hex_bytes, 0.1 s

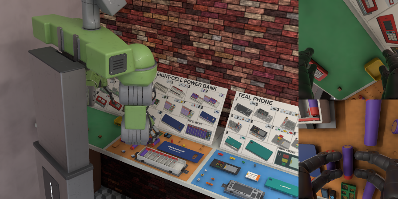R 33 1026 1572, 21 97 -13, -84 25 49, 21, tips 18 -18 130, 18 19 131, -18 18 130, -18 -19 130. L -244 919 1811, 0 100 -1, 96 0 29, 126, tips 18 74 147, 18 -74 147, -18 -74 147, -18 74 147. Base. Camera 1029, 2 45 90, 100 -4 0

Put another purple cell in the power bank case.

800800800800800800D9A8008197FF8007DA7FB8007E4801800821800800800800800800800000800800800800800800800800800800800800800800800
